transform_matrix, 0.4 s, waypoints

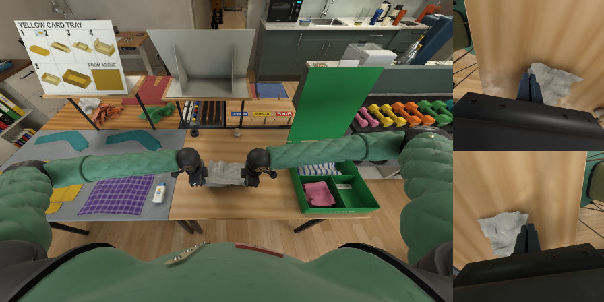R 463 -97 95, 5 10 -99, -100 0 -5, 2. L 466 115 94, 4 -14 -99, 100 -1 4, 2. Base. Head 0 52. Camera 137 1 764, 61 0 -79, 0 -100 0
right matrix: 0.003 -0.999 0.046 0.463 -0.995 0.002 0.103 -0.097 -0.103 -0.046 -0.994 0.095; gripper: 0.002
left matrix: 0.012 0.999 0.042 0.466 0.990 -0.006 -0.139 0.115 -0.139 0.044 -0.989 0.094; gripper: 0.002
base: 0.000 0.000 0.000
head: 0.002 0.906

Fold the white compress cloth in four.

right matrix: -0.008 -0.998 -0.068 0.494 -0.995 0.001 0.103 -0.097 -0.103 0.068 -0.992 0.109; gripper: 0.004
left matrix: -0.003 0.997 -0.071 0.499 0.990 -0.007 -0.140 0.115 -0.140 -0.070 -0.988 0.108; gripper: 0.003
head: 0.000 0.905
